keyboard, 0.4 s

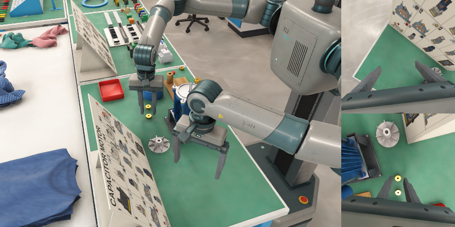R -89 758 884, 0 100 0, -100 0 7, 38. L 82 671 530, -1 100 0, -89 -1 45, 122. Base. Camera 1621, 0 66 75, 100 0 0

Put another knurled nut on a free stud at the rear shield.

R> f14
